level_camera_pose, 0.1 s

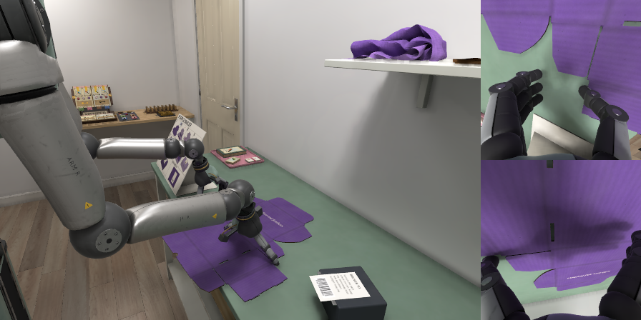R 34 579 765, 16 93 32, -65 -15 75, 126, tips 0 -102 125, 23 102 129, 0 102 129, -23 102 129. L -105 560 1043, 28 94 19, -77 34 -55, 59, tips 0 39 145, 23 -38 147, 0 -38 147, -23 -38 147. Base. Camera 591, 0 36 93, 100 1 0
R509645441516593532435485575126t500500500i500500500m500500500r500500500 L474640511528594519423534445059t500500500i500500500m500500500r500500500 B500500500

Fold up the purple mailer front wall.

R504645438513595529438484577126i500499500m500499500r500499500 L471641509528594519421534449068t500510500
